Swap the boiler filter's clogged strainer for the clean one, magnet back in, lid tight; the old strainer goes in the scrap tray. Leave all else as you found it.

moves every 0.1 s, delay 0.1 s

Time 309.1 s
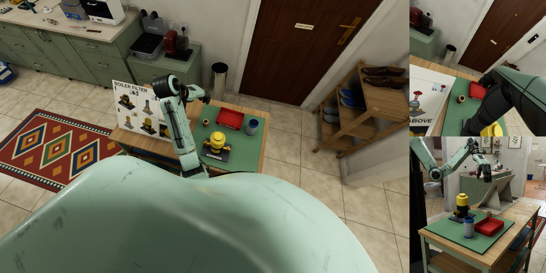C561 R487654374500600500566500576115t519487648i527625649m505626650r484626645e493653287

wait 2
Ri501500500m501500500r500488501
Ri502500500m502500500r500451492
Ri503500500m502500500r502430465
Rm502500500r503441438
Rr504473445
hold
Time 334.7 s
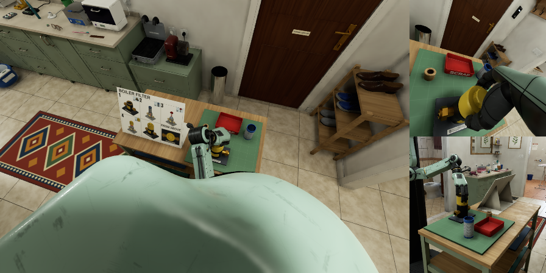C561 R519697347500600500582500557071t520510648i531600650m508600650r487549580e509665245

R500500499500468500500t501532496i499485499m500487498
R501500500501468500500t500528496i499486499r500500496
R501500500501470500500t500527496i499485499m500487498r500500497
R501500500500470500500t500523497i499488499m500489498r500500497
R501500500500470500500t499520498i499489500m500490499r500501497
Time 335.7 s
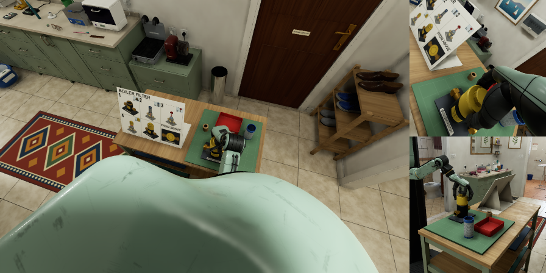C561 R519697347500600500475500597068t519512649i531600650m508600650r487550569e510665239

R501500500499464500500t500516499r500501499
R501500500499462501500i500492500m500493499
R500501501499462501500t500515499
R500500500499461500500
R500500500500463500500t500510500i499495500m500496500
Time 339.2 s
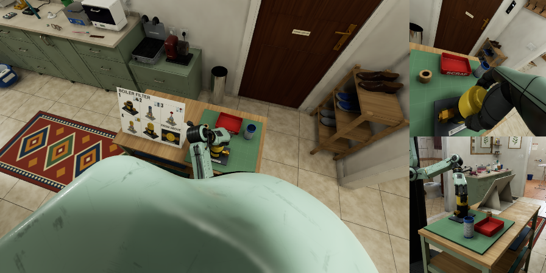C561 R519697347500600500587500549073t519509648i531601650m508602650r487548579e509665247

R501500500500482500500t501510500i499495500m500497499r500500499
R500500500500474500500t501524498i499489499m500490498r500500497
R500499500500468500500t502535495i499482498m500485497r500500496
R500499500501467500500t501532495i499484498
R500499500501469500500t501530496r500500497
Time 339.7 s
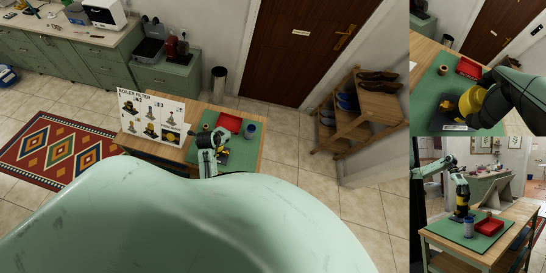C561 R519697347500600499557501582067t520513649i531599650m508599649r487548576e510665239

R501499500501470500500t500524497i499487499m500488498r500500497
R501499500501470501500t500520498i499489499m500490499r500500497
R500499500500470501500t500517498i499491499m500492499r500501497
R500500500500470500500t500514499i499492499m500494499r500501497
R501500500501470500500t500512499i499493500r500501497
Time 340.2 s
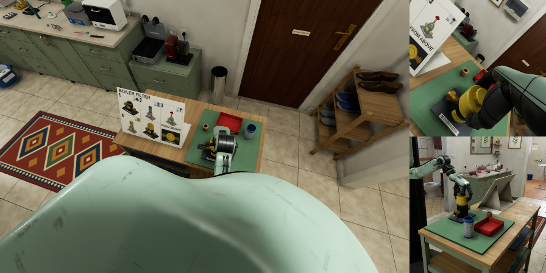C561 R519697347500600499503501600068t520512649i531599650m508599650r487549571e509665236

R500500500501469500500r500501497
R500500500500467500500r500501498
R501500500499466501500t500514499i499491499r500502499
R501500500499464501500t500515499m500493499r500502499
R500500500500462500500
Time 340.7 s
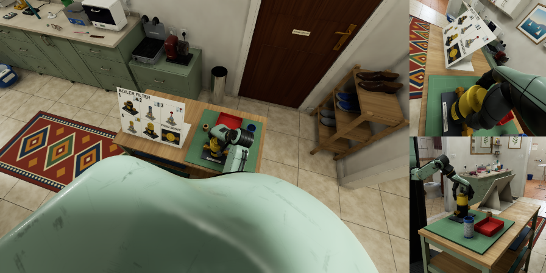C561 R519697347500600500443500582068t520512649i531599650m508600650r487551568e512665246

R500500500500461500500
R501500500499462501500t500513500i499493500m501494500
R501500500499468501500t500505500i500497500m500497500
R500500500499475500500t500499500i500499500m500500499
R500500500499485500500i500500499m500500499
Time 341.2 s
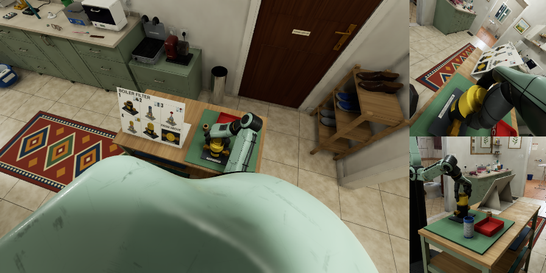C561 R519697347500600501404499529069t520512649i531600650m508600650r487552567e519662264

Rt500499500i500501500m500501500
Rm500501500
Rt500498500i500502500m500503500
Rt500495500i500505500m500506500r500499503
R500500500500506500500t499494500i500506500m500507500r500497507
R500500500500516500500t499496500m500504500r500497508
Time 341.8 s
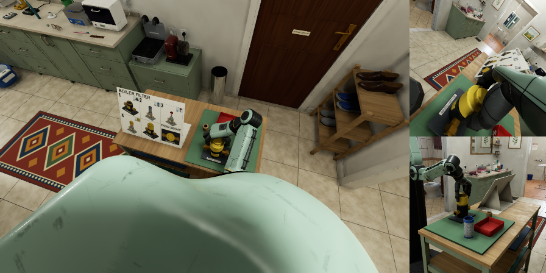C561 R519697347500600500402500520076t520508649i531603650m508604649r487552568e521661268

R500500499499526500500r500498508
R500499499500534500500
R500500499500537500500r500500503
R499500499500538500500r500500502
R499500500501538499500
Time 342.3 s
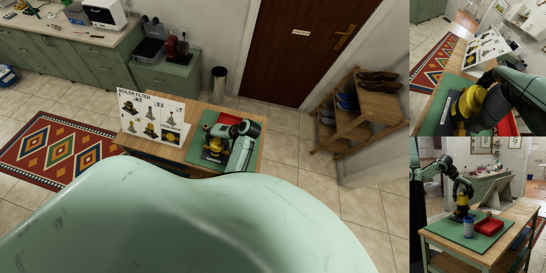C561 R519697347499600499425500566084t519504649i531608650m508608649r487549578e516664255

R500500500501536499500
R500500500501534500500
R500499500501533499500
R500499499501531499500
R500500499500530500500
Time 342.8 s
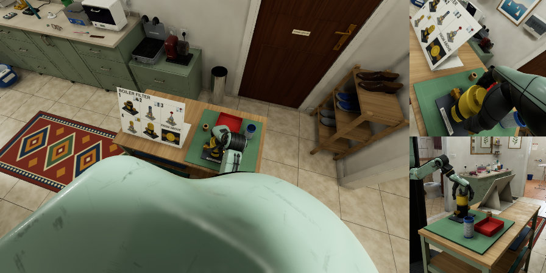C561 R519697347499600499484500599084t519504649i531608650m508608649r487548580e510665239

R499501500500530500500
R499500501500529499500
R500500500500529499500
R500500500500530499500
R500500500500531499500
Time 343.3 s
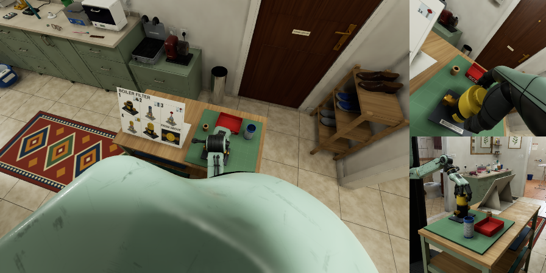C561 R519697347499600500541501591084t519504649i531608650m508608649r487548580e510665235

R500500501500532500500
R499500501500530500500t500504500i500496500m501496500
R499500500499525500500t500507500i500494500m501493500
R499500500499517500500t500505500m500495500
R500500500499508500500t500505500i500494500m500495500
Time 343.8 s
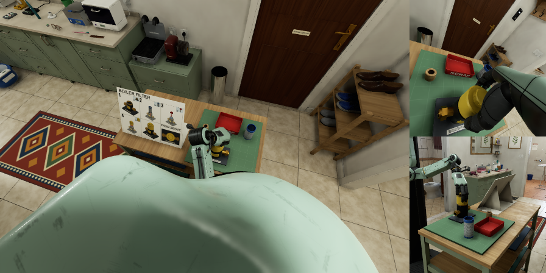C561 R519696347500600501584500555078t520507649i531604650m508604649r487548580e509665245

R500500500499497500500t500504500i500495500m500495500
R501500499499486500500t500504500i500499500
R500500499500477500500t500512500i499494500m500495500r500500499
R500500499500470500500t501526497i499488499m500490498r500500496
R500500499500467500500t501532495i498484499m500486497
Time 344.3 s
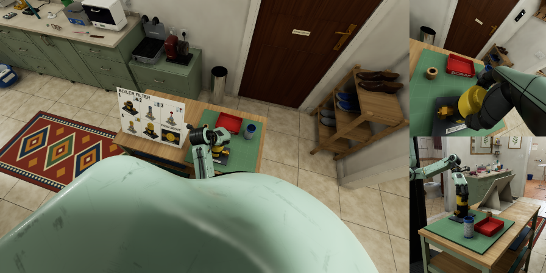C561 R519696347500600500576500565070t520511649i531600650m508600650r487549580e510665243

R500500500501468500500t501528496i499485499m500487497r500500496
R500500500501469501500t500526497i498484499m500486498r500500497
R500500500500470501500t500521497i499487499m500489498r500500497
R500500500500471500500t500518498i499489499m500490498r500501497
R500500500501470500500t500515499i499491500m500492499r500501497
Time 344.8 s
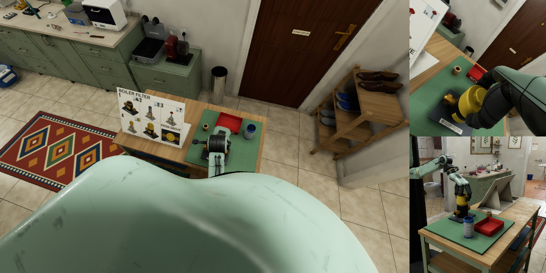C561 R519696347500600500526501597067t520513649i531600650m508600650r487549574e510665235

R500500500500470500500t500514499m500493499r500501497
R500500499500469500500t500513499i499492500r500501497
R500500499500468501500r500501497
R500500500500467500500t500514499i499491499r500501498
R500500500499465500500t501515499m500492499r500501499
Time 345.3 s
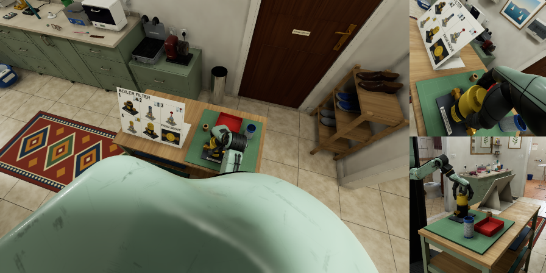C561 R519696347500600500467500594068t519512649i531600650m508600650r487550569e510665241

R500500500499463500500t501516499
R500500500500462500500t501515499
R500500500500462500500
R500500500499464500500t501509500i500495500m500496500
R500500500499471500500t500502500i500499500m500499500
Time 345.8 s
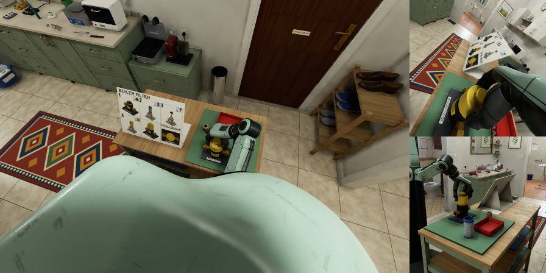C561 R519696347500600501413500549068t519512649i531599650m508599650r487551568e517663259

R500500500499480500500t500499500i500501500m500501500
R500500500499491500500
Ri500501500m500501500
Rt500499500i500501500m500501500
Rt500496500i500504500m500505500
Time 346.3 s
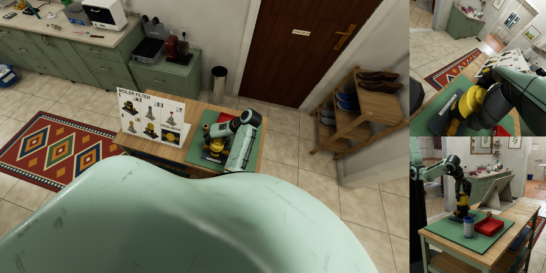C561 R519696347500600500402500520072t519510649i531601650m507601650r487551568e521661268

R500500500500503500500t500493500i500506500m500508500r500498505
R500500500500512500500t500495500m501506500r500499506
R500500500500522500500m501502500r500499506
R500500499500531500500r500499506
R500500499500536500500r500499506
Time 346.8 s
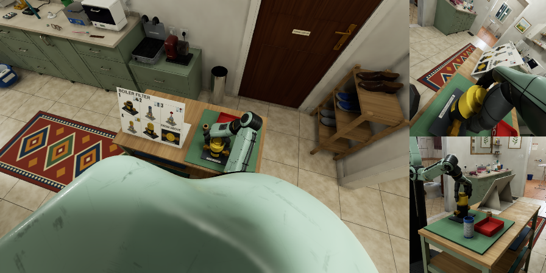C561 R519696347500600500405500533084t519504649i531607650m508608650r487550573e519662263

R500500499501538500500
R500500500501538500500t500501500
R500500500501537500500
R500500500501536499500
R499500499501533499500
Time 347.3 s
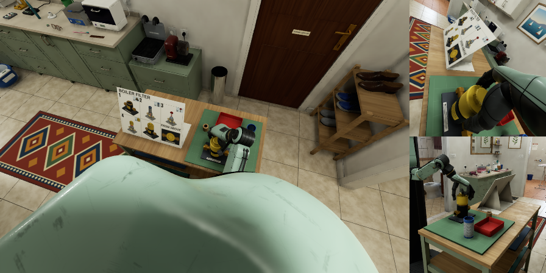C561 R519696347499600499454500589084t519504649i531607650m508608650r487549579e512665245

R499500499501531499500
R500500500500531499500
R500499501500530500500
R500500500501529500500
R500500500501529499500
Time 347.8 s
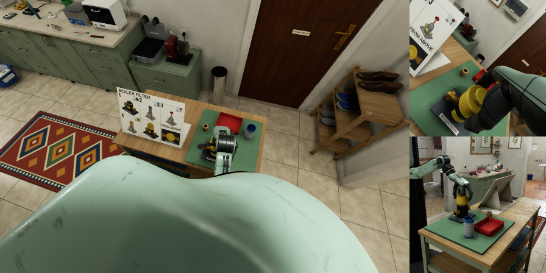C561 R519696347499600499514501599084t519505649i531607650m508608650r487549579e509665236

R500500500500530499500
R500500500500530500500
R499500501500532500500
R499500501499532500500t500502500i500497500m500498500
R500500501499527500500t500505500i500494500m500494500
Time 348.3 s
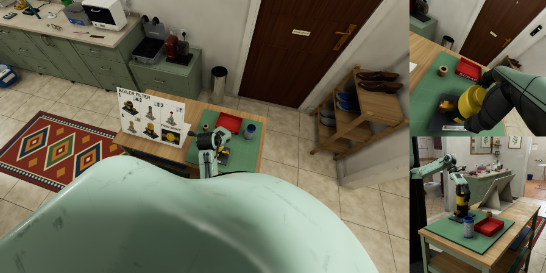C561 R519696347499600501567500574084t519505649i531607650m508608650r487549579e510665239

R500500500499521500500m500495500
R500500499499512500500t500505500i500494500m500495500
R500500500499501500500t500505500i500495500m500495500
R500501500499490500500i500499500
R500500499500480500500t500507500i499496500
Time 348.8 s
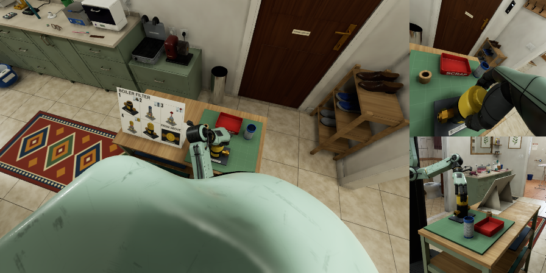C561 R519696347500600501587500549072t519510649i531601650m508602650r487549579e509665247

R500500499500473500500t501521498i499490499m500492498r500500497
R500500499500468500500t502532496i498483499m499485497
R500500500500467500500t501529496i499484499m499487497r500500496
R500499500501469500500t501526497m500486498r500500497
R500500499501470500500t500521498i499487499m500489498r500500497
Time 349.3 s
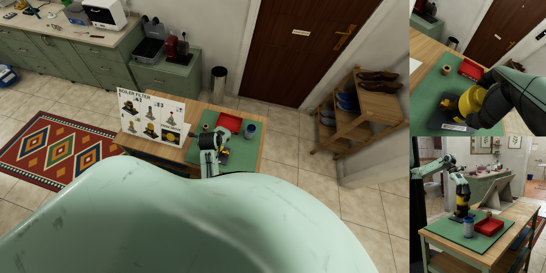C561 R519696347500600499551501586067t520513649i531600650m508599650r487549576e510665237

R500499500500470500500t500519498i499488499m500490498r500500497
R500499500500470500500t500517499i499489500m500491499r500501497
R500499499501470501500t500515499m500492499r500501497
R500499499500470501500i499490500r500501497
R500499500500469500500t500514499i499490499r500501497
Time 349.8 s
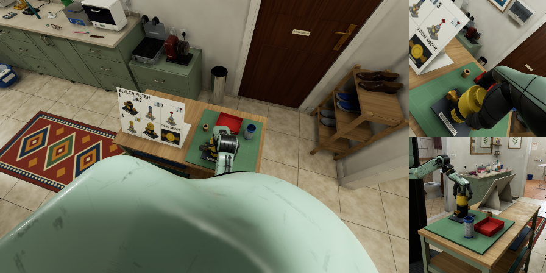C561 R519696347500600500496500600068t519512649i531600650m508600650r487550571e509665236

R500499500500467500500t500515499
R500499499500465500500r500501498
R500499500499463500500
R500499500499462501500
R501498500500462501500
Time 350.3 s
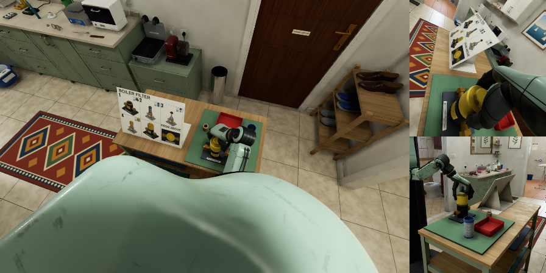C561 R519696347501600500436500577068t518512649i531600650m508599650r487551568e514665250

R500498500500463500500
R500498500499468500500
R500498500499476500500
R500499500499487500500
R500500500499496500500
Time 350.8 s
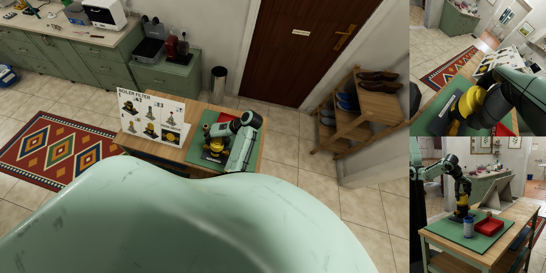C561 R519695347500600501403500523068t518512649i531599650m508599650r487551567e520661267

hold
Rt502517499
hold
hold
R500496500500504500500
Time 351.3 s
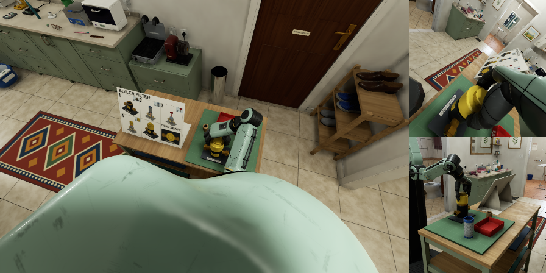C561 R519695347500600500402500520068t519512649i531599650m508599650r487551567e521661269

R500492500500508500500
R500488499500512500500
R500485499500516500500
R500483500500517500500
R501483500500517500500
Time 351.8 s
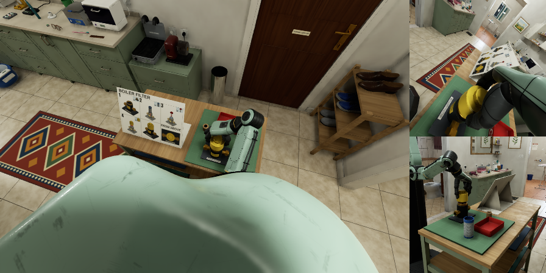C561 R519690347500600500407500537068t519512649i531599650m508599650r487551567e520662265

R502486500501517500500
R505489499501516500500
R511493498500516500500
R517496498500518500500
R520498498500518500500
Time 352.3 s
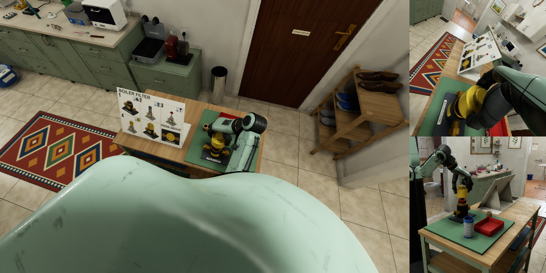C561 R522683347500600500424500565068t519512649i531599650m508599650r487551567e518663259

R521499497500518500500
R522500497500518499500
R522500498500518499500
R521500498500518500500
R522500497500518500500
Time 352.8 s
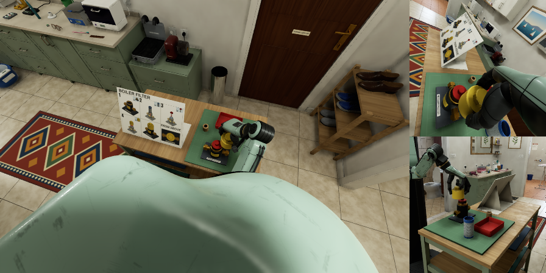C561 R533683345499600500452500588068t519512649i531599650m508599650r487551567e517664253

R522500497500518499500
R522500497500518499500
R521499497500518499500
R521500498500518499500
R522502498500519500500
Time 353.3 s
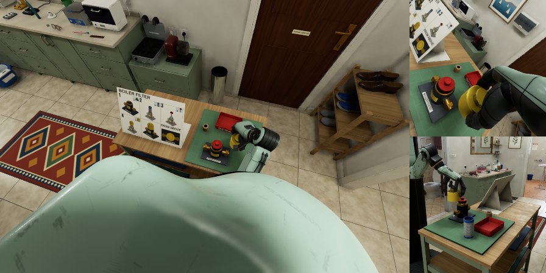C561 R546683344499600500485500599068t519512649i531599650m508599650r487551567e515665249

R522506497500518500500
R520515497500516499500
R517526498500515499500
R512538499500511499500
R507547499500507499500
